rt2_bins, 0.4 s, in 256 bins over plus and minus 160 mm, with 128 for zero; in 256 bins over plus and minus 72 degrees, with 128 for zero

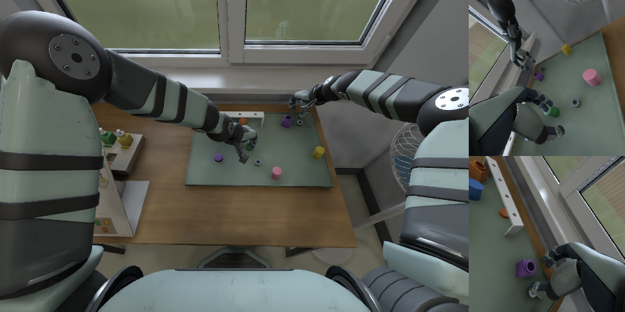R 666 -244 871, 0 0 -100, 93 38 1, 38, tips 12 14 104, 20 65 105, 5 65 105, -8 34 55. L 486 -40 876, -1 1 -100, -72 70 1, 38, tips 13 -14 104, 20 -65 106, 5 -65 106, -8 -33 55. Base. Head 0 57. Camera 126 -2 1399, 54 0 -84, 0 -100 0

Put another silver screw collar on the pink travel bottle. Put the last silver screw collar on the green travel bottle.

0 147 97 97 127 127 116 136 128 128 128 128 128 128 128 128 128 128 128 128 130 98 90 128 127 126 137 128 128 128 128 128 128 128 128 128 128 128 128 128 128 128 128 128
